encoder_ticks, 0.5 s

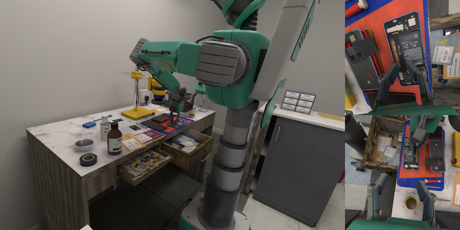R joints 135 60 17 128 -57 -29 121, 365 -291 130, 3 52 -85, 100 -6 0, 69. L joints 93 -10 58 87 83 49 15, 417 -130 25, 15 -18 -97, -99 -6 -14, 18. Torso joints 319. Base. Camera -169 743 419, 54 -78 -32, -80 -59 10
3587,2727,2236,3503,1395,1720,3423,69,3110,1934,2709,3043,2988,2604,2222,18,319,0,0,2048

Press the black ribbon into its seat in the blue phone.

3586,2727,2237,3503,1395,1720,3423,69,3126,1938,2708,3070,2913,2566,2274,18,319,0,0,2048
